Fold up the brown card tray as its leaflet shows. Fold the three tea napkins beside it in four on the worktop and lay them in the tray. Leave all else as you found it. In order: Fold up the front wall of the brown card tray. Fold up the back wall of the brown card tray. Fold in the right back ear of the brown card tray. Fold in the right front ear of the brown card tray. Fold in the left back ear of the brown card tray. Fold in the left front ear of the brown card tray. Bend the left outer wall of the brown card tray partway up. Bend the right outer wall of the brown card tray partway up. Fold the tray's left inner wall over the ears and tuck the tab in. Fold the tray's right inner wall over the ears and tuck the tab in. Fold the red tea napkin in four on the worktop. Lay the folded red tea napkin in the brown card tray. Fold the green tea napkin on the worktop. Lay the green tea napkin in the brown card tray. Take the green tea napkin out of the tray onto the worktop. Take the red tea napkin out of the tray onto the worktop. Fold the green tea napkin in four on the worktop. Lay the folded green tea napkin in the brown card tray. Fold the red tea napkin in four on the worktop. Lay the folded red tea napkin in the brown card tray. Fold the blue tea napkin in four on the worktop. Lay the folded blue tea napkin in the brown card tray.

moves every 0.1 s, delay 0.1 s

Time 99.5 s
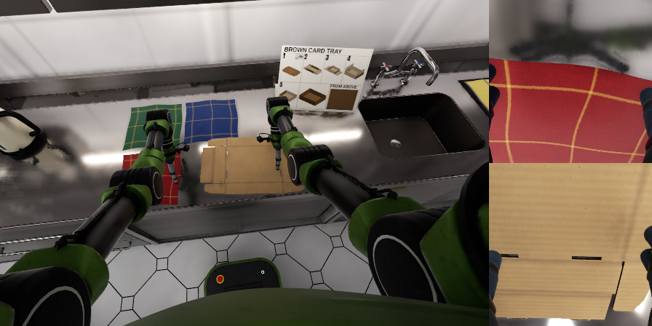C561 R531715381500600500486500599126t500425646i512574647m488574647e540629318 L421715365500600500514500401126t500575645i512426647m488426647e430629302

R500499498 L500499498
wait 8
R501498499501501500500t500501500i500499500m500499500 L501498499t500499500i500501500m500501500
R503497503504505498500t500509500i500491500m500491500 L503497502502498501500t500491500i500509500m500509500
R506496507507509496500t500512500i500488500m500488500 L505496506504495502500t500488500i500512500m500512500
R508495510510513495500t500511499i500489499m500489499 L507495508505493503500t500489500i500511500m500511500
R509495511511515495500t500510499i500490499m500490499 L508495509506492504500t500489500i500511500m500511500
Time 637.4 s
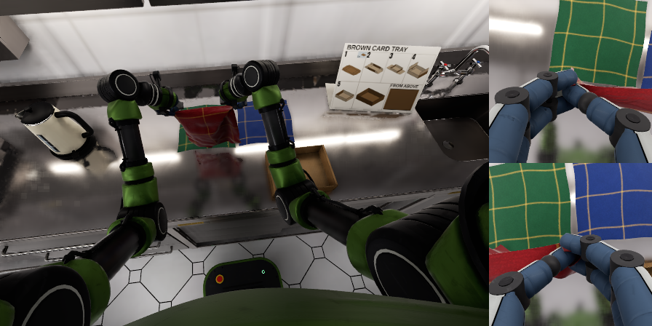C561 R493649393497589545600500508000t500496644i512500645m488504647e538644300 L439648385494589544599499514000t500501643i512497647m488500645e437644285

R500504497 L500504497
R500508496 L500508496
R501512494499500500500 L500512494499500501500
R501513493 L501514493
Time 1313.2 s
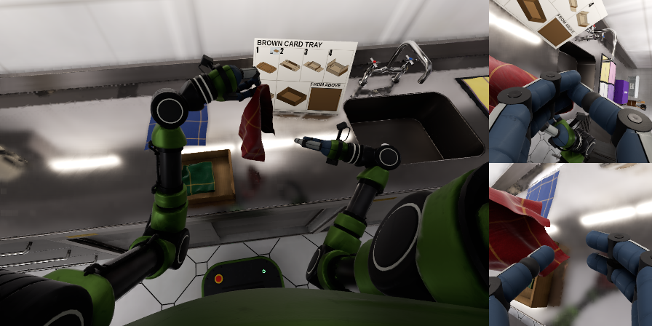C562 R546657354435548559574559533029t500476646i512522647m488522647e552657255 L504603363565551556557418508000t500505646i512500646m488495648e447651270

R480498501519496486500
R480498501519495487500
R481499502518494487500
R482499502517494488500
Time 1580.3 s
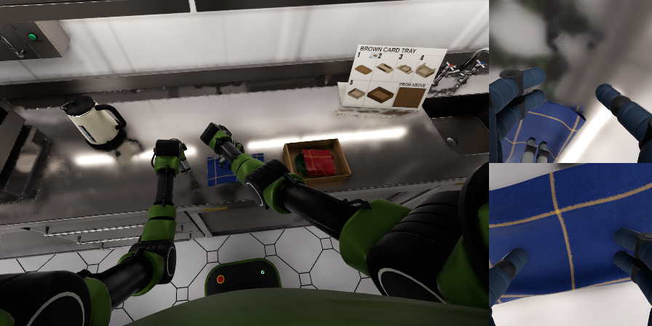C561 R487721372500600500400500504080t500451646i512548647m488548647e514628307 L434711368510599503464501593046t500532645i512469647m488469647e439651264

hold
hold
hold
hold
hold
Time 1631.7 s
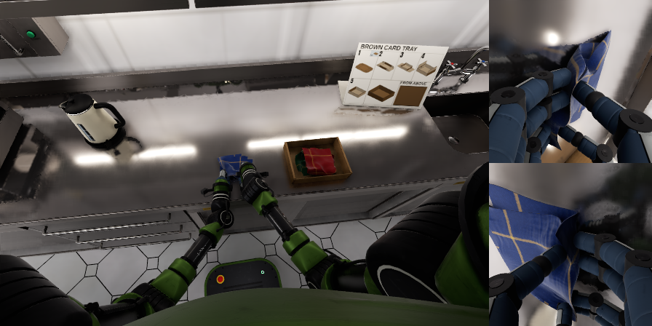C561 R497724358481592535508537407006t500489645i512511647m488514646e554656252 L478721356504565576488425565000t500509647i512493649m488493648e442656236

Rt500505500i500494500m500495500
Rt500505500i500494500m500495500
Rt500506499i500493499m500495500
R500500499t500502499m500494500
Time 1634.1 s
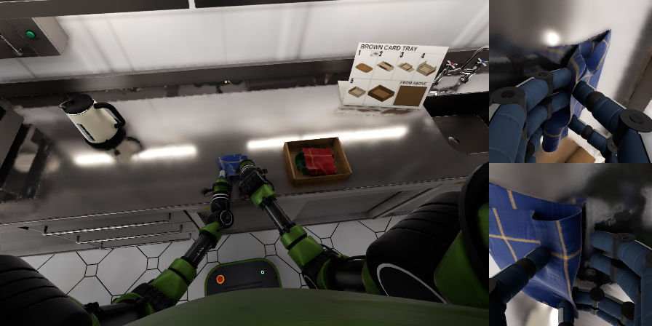C561 R495723358481595525509527404036t500473645i512527646m488526647e552656256 L478721356504565576488425565000t500509647i512493649m488493648e442656236

R495500499495500500500
R495500499i500502501
hold
R498500499499500500500i500501501
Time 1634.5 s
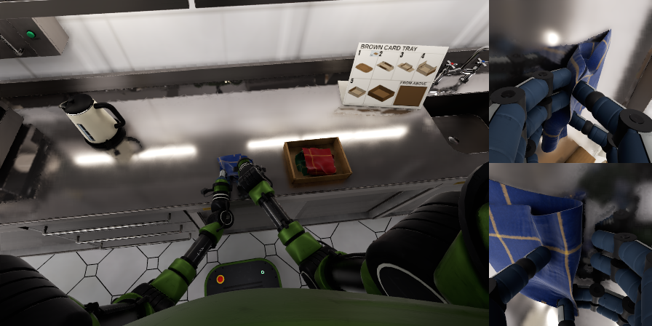C561 R494723358481596520509522403037t500473645i512528647m488526647e551656258 L478721356504565576488425565000t500509647i512493649m488493648e442656236

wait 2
Ri500501500
hold
Rt500503500i500496500m500495500
Rt500504500i500495500
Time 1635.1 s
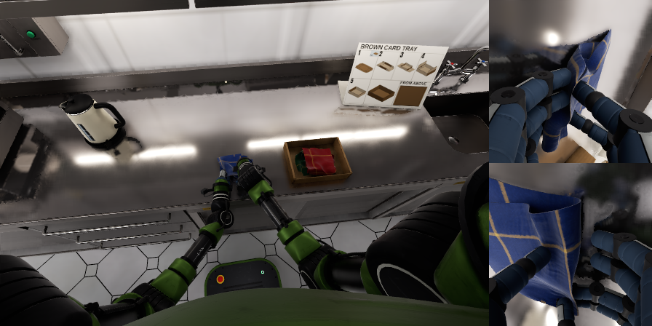C561 R493723358481596519509521403036t500473645i512527647m488526647e550656258 L478721356504565576488425565000t500509647i512493649m488493648e442656236

Rt500504500i500495500m500495500
Rt500504501i500494500m500495500
Rt500504500i500495500m500495500
Rt500505500i500495500m500495500
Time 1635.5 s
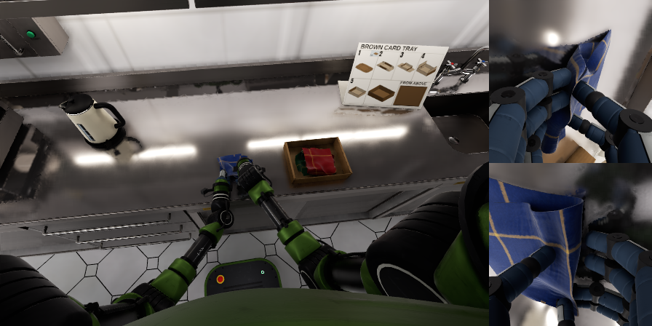C561 R493724358481596519509521403025t500478646i512520647m488519647e550656258 L478721356504565576488425565000t500509647i512493649m488493648e442656236

Rt500505500i500494500m500495500
Rt500505500i500494500m500495500
Rt500505500i500494500m500494500
Rt500505500i500494500m500494500
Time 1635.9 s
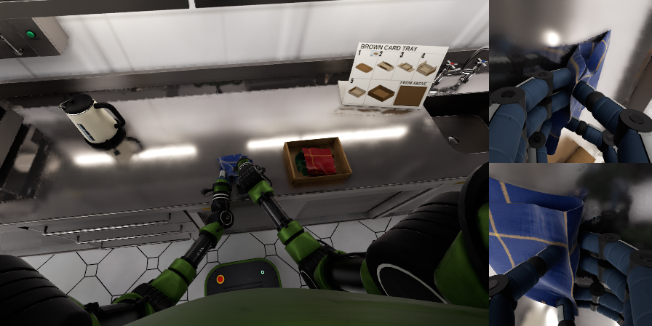C561 R493724358481596519509521403013t500484646i512514647m488513647e550656258 L478721356504565576488425565000t500509647i512493649m488493648e442656236

Rt500505500i500494500m500494500
Rt500505500i500494500m500494500
Rt500505500i500494500m500494500
Rt500506500i500493500m500494500
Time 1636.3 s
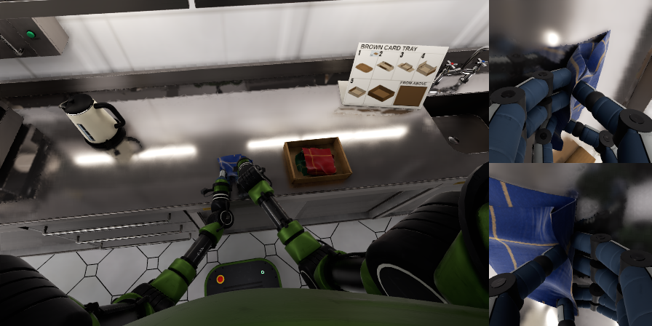C561 R493724358481596519509521403001t500489646i512508647m488507647e550656258 L478721356504565576488425565000t500509647i512493649m488493648e442656236

Rt500507499i500492499m500493499
Rt500506498i500494498m500494498
Rt500511495i500490495m500490495
Rt500516493i500487494m500486494
Rt500516493i500487494
Rm500486494
R500500500
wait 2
R500501500
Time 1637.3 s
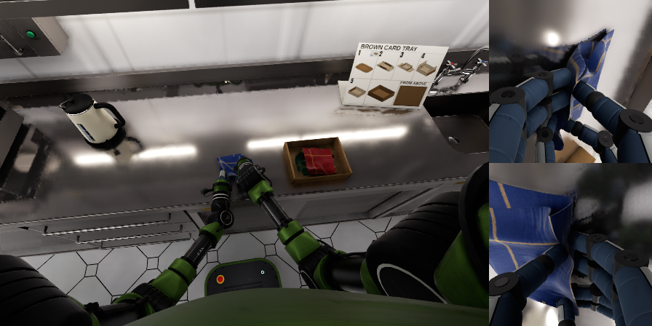C561 R493724358481596519509521403000t500489647i512506648m488507649e550656258 L478721356504565576488425565000t500509647i512493649m488493648e442656236

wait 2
R500501500
hold
R500501499
R500501499
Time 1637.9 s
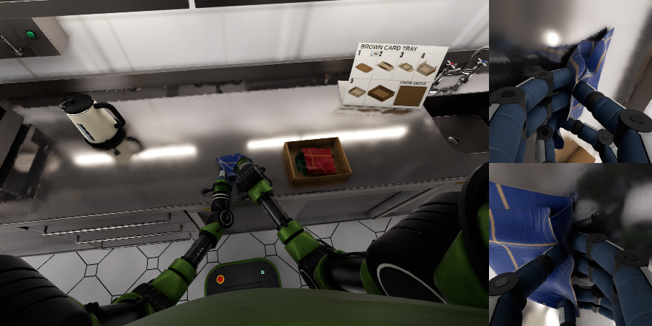C561 R493724359481596519509521403000t500489647i512506648m488507649e550656259 L478721356504565576488425565000t500509647i512493649m488493648e442656236

hold
hold
R500501499
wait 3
R501501499501500501500 L500499500499499499500
R501501499502500501500 L500499500498499499500
R501500499503500501500 L500499500497500499500
R500500499504500500500 L500499499497500499500
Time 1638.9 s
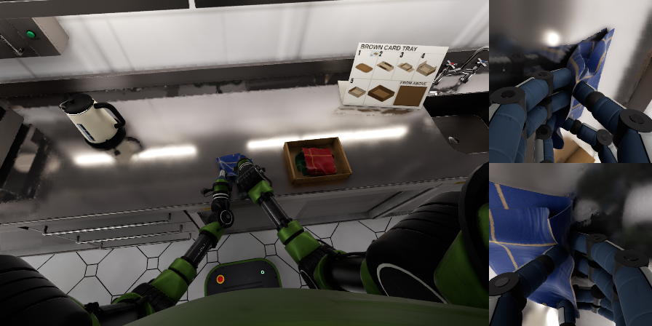C561 R493724359481596520509522403000t500489647i512506648m488507649e550656259 L478721356504565576487425565000t500509647i512493649m488493648e442656236

R500500499504500500500 L500499499496500500500
R500499499504500500500 L500498499496500499500
R501499499504500500500 L500498500496500500500
R501498499505500501500 L500498500496500499500
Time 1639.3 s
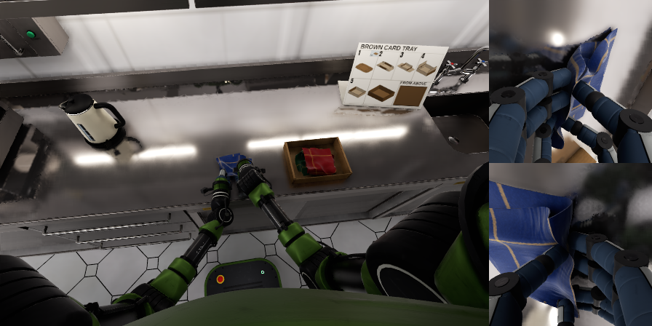C561 R493724359480595524509526404000t500489647i512506648m488507649e551656257 L478721356505568573487428568000t500509647i512493649m488493648e442656235

R501497499505500501500 L500498500495500499500
R500496500505499501500 L500497501495500499500
R500496500505499500500 L500497501495500499500
R500496500506500500500 L500497501495500500500
